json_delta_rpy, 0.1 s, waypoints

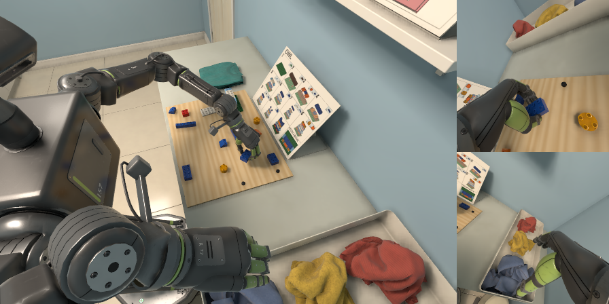R 370 -262 414, 0 0 -100, 100 0 0, 96, tips 15 -12 123, 21 106 124, 4 106 125, -13 107 122, -28 104 102. L 515 177 74, 0 0 -100, -72 69 0, 26, tips 15 -26 124, 24 -67 125, 6 -67 125, -10 -40 59, -21 -40 54. Base. Camera 377 -349 820, 7 59 -80, 99 -16 -3

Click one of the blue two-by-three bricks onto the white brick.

{"right": {"position": {"x": 0.1, "y": 0.1, "z": 0.1}, "rotation": {"roll": -0.1, "pitch": -0.1, "yaw": 0.0}}, "left": {"position": {"x": -0.3, "y": 29.1, "z": 9.7}, "rotation": {"roll": -0.2, "pitch": 0.4, "yaw": 3.7}, "grip": 0.12, "thumb": {"thumb_x": 3.1, "thumb_y": -29.5, "thumb_z": -11.4}, "index": {"index_x": -2.1, "index_y": 16.1, "index_z": -5.1}, "middle": {"middle_x": -1.0, "middle_y": 16.0, "middle_z": -6.0}, "ring": {"ring_x": 0.0, "ring_y": -1.1, "ring_z": -2.1}, "little": {"little_x": 0.3, "little_y": -0.1, "little_z": -0.7}}, "base": {"forward": 0.2, "left": -0.6, "turn_left": 0.0}}
